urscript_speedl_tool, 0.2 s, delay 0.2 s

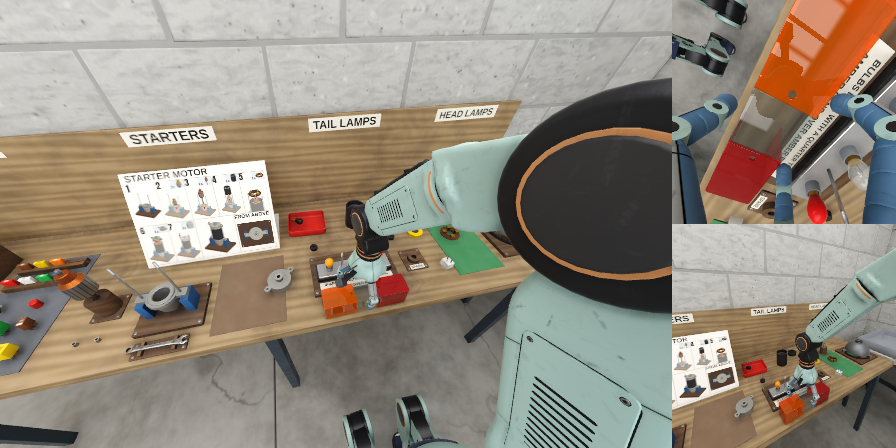R 77 558 331, 0 100 0, -22 1 98, 98, tips 0 -57 147, 49 28 146, -49 28 146. Base. Camera 615, 0 69 72, 100 0 0

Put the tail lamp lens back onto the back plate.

speedl(in_tool([-0.001, 0.003, 0.001, 0.00, 0.00, 0.00]), a=5)
rq_move(95)
set_thumb([0.000, 0.036, 0.000])
set_index([-0.032, -0.016, 0.000])
set_middle([0.031, -0.016, 0.000])
set_base([0.000, 0.000, 0.00])
